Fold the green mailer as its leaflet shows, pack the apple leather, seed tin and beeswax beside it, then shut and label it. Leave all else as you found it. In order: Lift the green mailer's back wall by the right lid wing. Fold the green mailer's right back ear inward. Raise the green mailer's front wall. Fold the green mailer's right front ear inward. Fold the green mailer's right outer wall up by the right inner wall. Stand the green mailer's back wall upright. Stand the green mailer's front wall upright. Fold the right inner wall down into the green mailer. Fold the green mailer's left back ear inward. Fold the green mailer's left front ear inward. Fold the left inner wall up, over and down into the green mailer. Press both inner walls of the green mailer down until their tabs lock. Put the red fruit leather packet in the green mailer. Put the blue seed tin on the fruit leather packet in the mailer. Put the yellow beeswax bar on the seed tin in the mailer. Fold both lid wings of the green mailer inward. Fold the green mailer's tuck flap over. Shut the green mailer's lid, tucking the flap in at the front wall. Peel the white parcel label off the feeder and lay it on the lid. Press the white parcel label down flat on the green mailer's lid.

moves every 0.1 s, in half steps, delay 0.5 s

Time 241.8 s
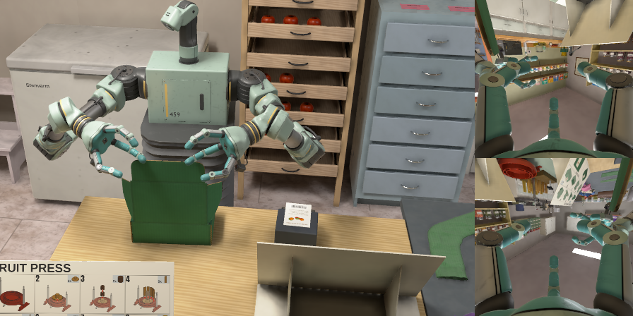C531 R440701584580524446559451565083t500450647i543525647m457525646e366732662 L481701583416524452553548431084t500550646i543475647m457475647e561732655

R501518585 L502520584
R504516590 L501518590
R504518590i503499500 L501520590i504502500
R506524589i504499500 L500524588i506502500
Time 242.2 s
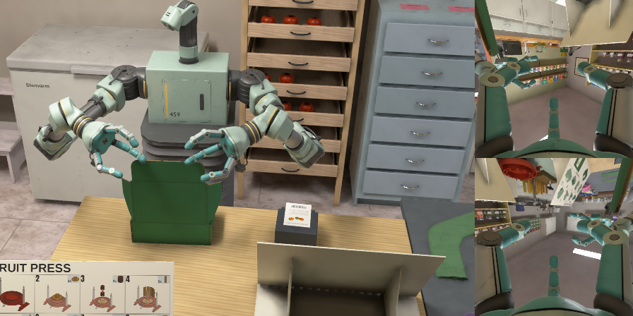C531 R440701584580524446559451565083t500450647i543525647m457525646e366733662 L481701583416524452553548431084t500550646i543475647m457475647e561732655

R505530588i505498500 L502530587500500500500
R505540580500500500500i506498500 L501542583i507503500
R505552573503502501500i506497500 L503554574503498501500i508503500
R502568558512508500500i506496500 L502570558512492500500i508504500
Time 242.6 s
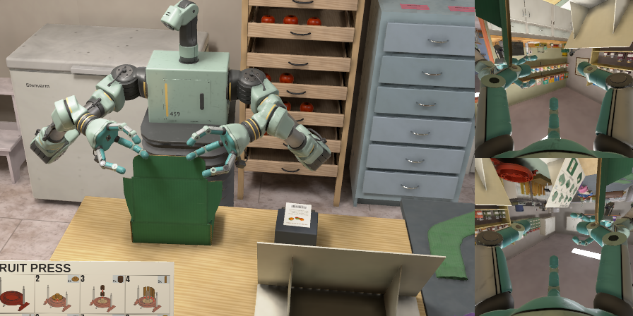C531 R440705596580524445559451565082t500450647i540526647m457525646e360739667 L481705595416524452554549431082t500550646i539473647m457475647e567738660

R497582543523516499500 L506582542525484498500i508504500
R488586525544528498500 L514586525544472498500i506504500
R480582513560538497500 L522582512560462497500
R470572510573546495500 L530574506573454498500
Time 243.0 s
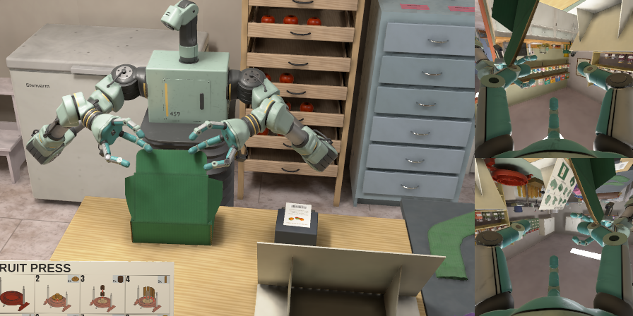C531 R440709610580524445559451564083t500450647i541527647m457525646e355744673 L482709609416524452554549431083t500550646i540473647m457475647e573742666

R467562507576548496500 L535564503574452497500i503502500
R473542506556536497500i502498500 L528546503557462496500
R483522499537522498500t500496500i505500500m496502500 L518522498537478498500t500504500i506501499m496498500
R487498480536512486500t500494500i507501499m494503500 L510498479538488511500t500506500i507501499m494497500
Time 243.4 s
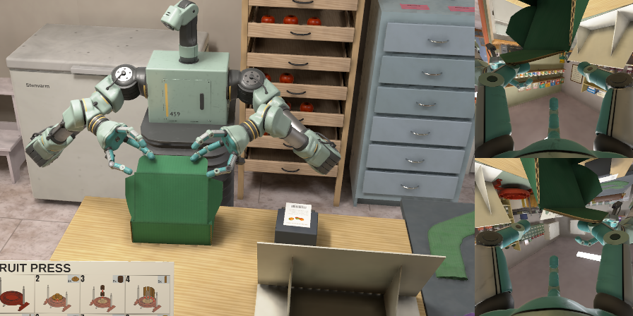C531 R439721618576530442563444553084t500450647i545524647m457525646e352750679 L483721616420530449558557442085t500550646i545476647m457475647e577748672

R488482460548510471500i506501499m495503500 L509480458551490524500
R486470445562510460500i505501500 L509470444565490534500i504501500m497498500
R487466444567510456500i502501500 L508468442569490536500
R491472461550508467500 L507474460552492528500i499501501
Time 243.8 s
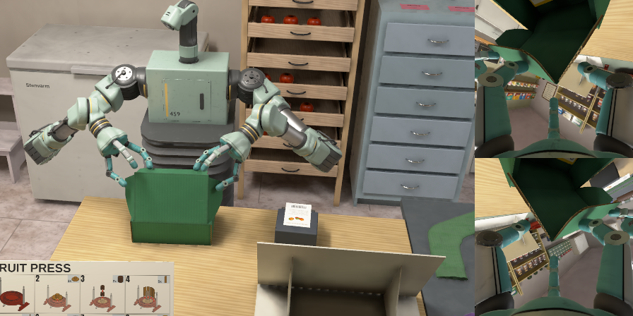C531 R434732619563551442569429512085t500450647i546525647m457525646e351747678 L488732617433551447568571482086t500550646i546473647m457475647e577745671

Ri498500500 Li497502501
R499490496i497500500 L502490496i496502501
Ri496500500 Li496501500
Li496501500
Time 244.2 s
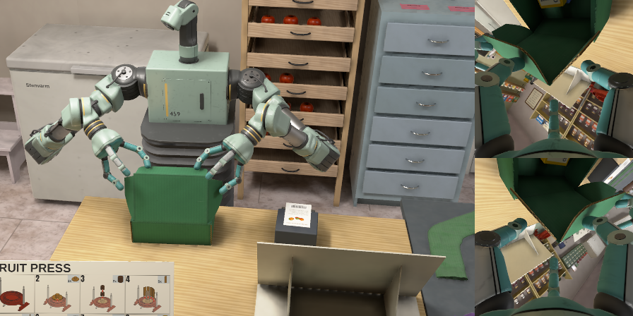C531 R432732614566557451560421489097t500444647i552527646m452528646e354745675 L489732612431558457561579507098t500556646i553472646m452472647e574743667

hold
L498498501500500500500i497500500
hold
L499498503
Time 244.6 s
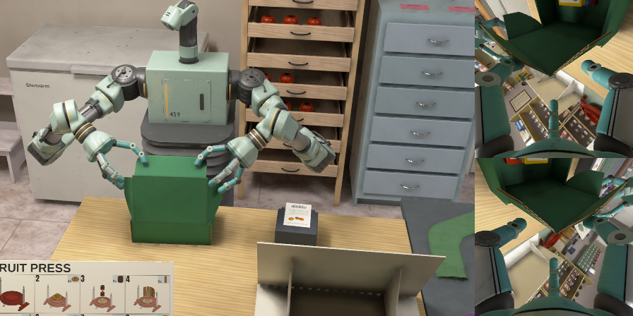C531 R431729609572557461548418469097t500444647i552528646m452528646e357743671 L490729607425557467550582527098t500556646i552473647m452472647e571742664

R499498503
hold
hold
R522504507520506490500 L482504509520494509500
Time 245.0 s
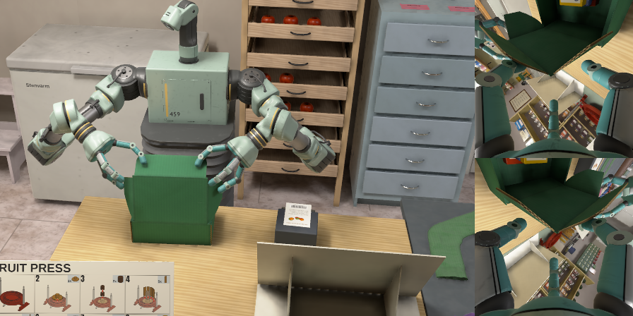C531 R431729609572557461548418469096t500444647i549528646m452528646e357743671 L490729607425557467550582528096t500556646i549473647m452472647e571741664

R540510514536508482500 L464510518538492514500
R552514518538504485500 L454514525538498511500i501500500
R550516522526492493500 L456518528527510504500
R539522530513470501500 L467522533512532497500
R528528539506452506500 L477528541506548494500
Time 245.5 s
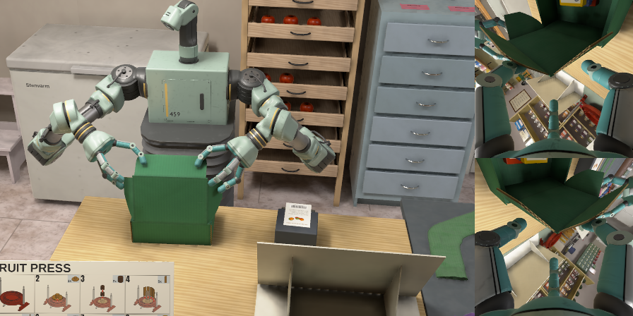C531 R431729609572557461548418469096t500444647i549528646m452528646e357743671 L490729607425557467550582528095t500556646i548472646m452472647e571741664

R521534543503440508500 L485534546502560492500t500499501
R518538546502434506500 L486538548500566493500
R513542546497434507500 L490542547497566495500
R511546546493434504500 L495546547492564495500
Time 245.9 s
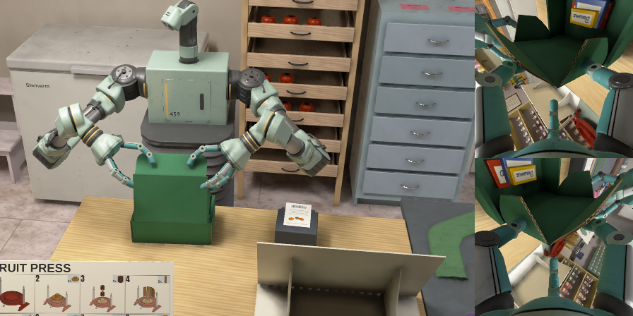C531 R439731612576558472543422454096t500444647i549528646m452528646e361745668 L483731610422558478546578542096t500556646i548472647m452472647e566743662

R505550544489438505500 L502550544489562498500
R500554543485442503500 L507554543484560498500
R497554540482448505500 L508554538482552498500
R499552534481458508500 L506550534480542494500i500502500
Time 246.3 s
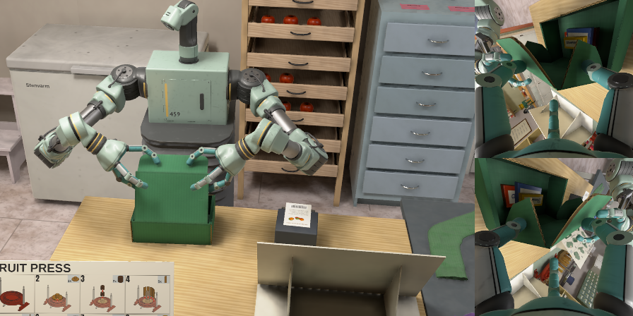C531 R442737619578562498559425469096t500444647i549528646m452528646e363743666 L481737618422562505561575526096t500556647i548471646m452472647e564741660

R502542525478474514500 L499542524478524488500
R506534517478494521500t500501499 L495534518476506482500
R512524507480514528500 L488524508476484475500t500500499
R514518500482532531500t500501500i500499501 L487518502478468469500
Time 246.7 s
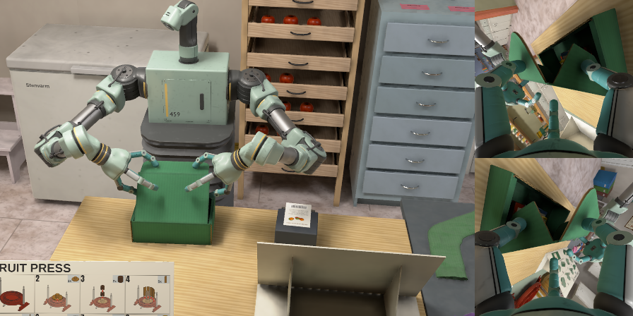C531 R443746626573565520567426495096t500444647i549528646m452528646e364741665 L481746625429565527567574499096t500556647i549471646m452472647e563739658

R516516495484544534500 L483516496481456467500
R518514491486550538500t500497501i499499501 L481516493482452464500t500504500i499501501
R518516488487550539500e530480476 L482516490485450462500t500506501i498501501
R517516486492548539500t500494500i496499500e534470471 L482516488488452463500t500507501
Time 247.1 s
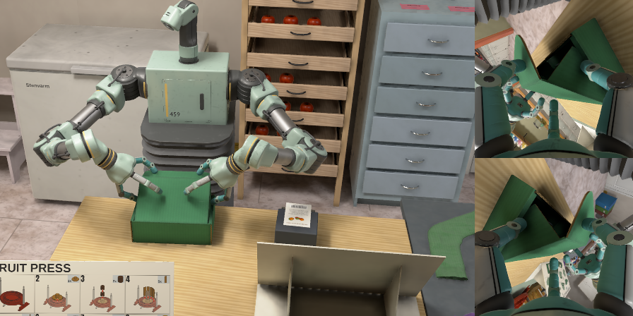C531 R443753630565573522572432513095t500445646i549528646m452528646e364740665 L481753629437573527571568482095t500554647i549472646m452472647e563739658

R512512490494536528500t500493500e526478478 L486512490491464472500t500508501i496500501
Ri494500500e516486487 Lt500509500i495500500
R504506495t500493501i494501501 Lt500509500i495499500
Rt500492501i493502501 Lt500510500i494499500
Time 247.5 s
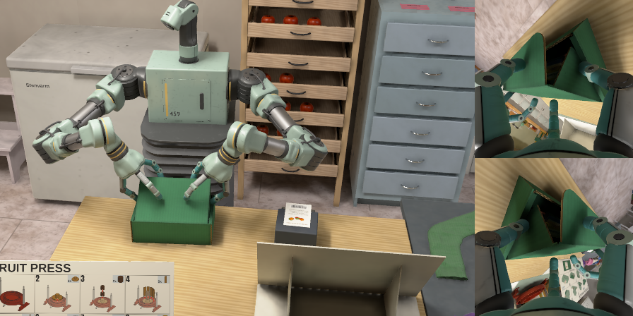C531 R444755629551586502586449501094t500448646i552528647m452528646e364738665 L479755628449586506585551492094t500551646i551473646m452472647e563736658

Rt500492501 Li495498500
Rt500492500 Lt500510500i495497500
Rt500491500i494503500
Lt500510500
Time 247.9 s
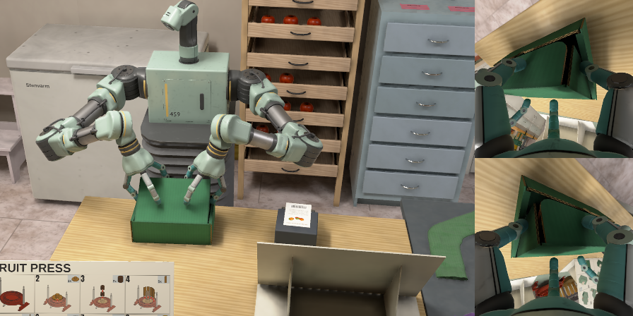C531 R446757627537592491591462487095t500447646i551526646m452528646e368733661 L478757626463593494592538506095t500553646i551474647m452472647e559731654

Rt500491500i494504500 Lt500511500i496497500
Rt500490500
L502506499t500511500
Rt500489499 Lt500511499
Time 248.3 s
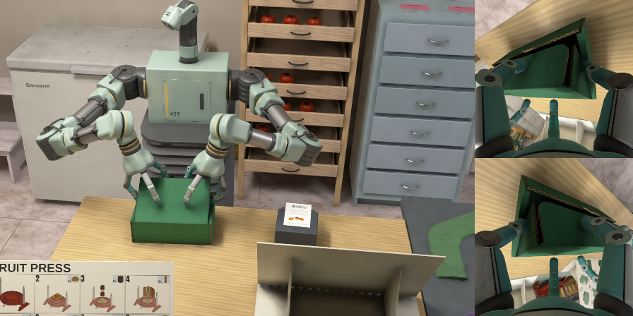C531 R446757627537593491592462486094t500446647i549526647m452528646e368733661 L478757626463593494593537506094t500554646i549473647m452472647e558731654

R502508499498502504500 L500508500499498498500t500512499
R504512502493500514500t500489499 L497512502492502488500
R508514505489496524500i496503500 L493514504487504477500
R509514506487492532500 L493516507483508470500i498499501
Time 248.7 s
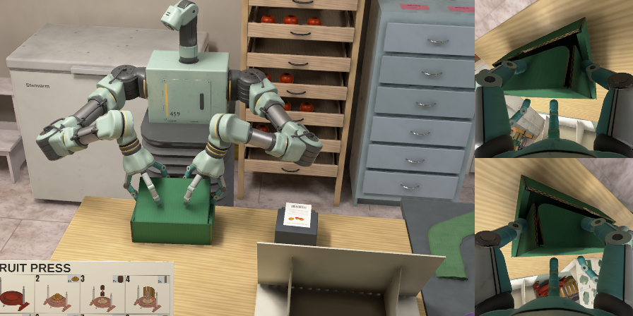C531 R446757627537593491592462487094t500446647i548528647m452528646e368733661 L478757626463593494593537506094t500555647i548472646m452472647e558731654

R509512506490490533500t500490500i497501500 L493512507486510468500i499500501
R509506506494488530500i497500500 L492500510490512470500t500495500
R505496508498488525500t500493500i503502500m495503500 L493494512497512473500t500496501i504499500m497498500
R502494511499492517500t500500501i504502500 L497494514t500496501i506499500m497497501
